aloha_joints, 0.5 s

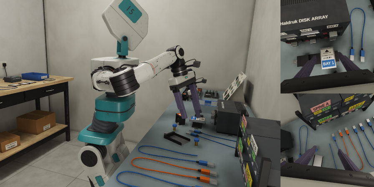R joints 101 56 -77 117 -92 98 95, 467 -241 209, 34 0 -94, -54 -82 -19, 94. L joints 103 43 -107 107 80 -69 -120, 529 177 77, 34 -4 -94, -11 -99 0, 94. Torso joints 357. Base. Camera 438 -1158 478, -21 95 -22, 97 22 4
[1.803, 0.749, -1.866, 1.864, 1.393, -1.204, -2.090, 0.73, 1.757, 0.978, -1.340, 2.036, -1.610, 1.702, 1.656, 0.74, 0.357, 0.000, 0.000, 0.000]

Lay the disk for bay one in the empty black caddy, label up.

[1.760, 0.738, -1.887, 1.868, 1.331, -1.177, -2.056, 0.73, 1.757, 0.977, -1.341, 2.036, -1.610, 1.702, 1.657, 0.74, 0.357, 0.000, 0.000, 0.000]
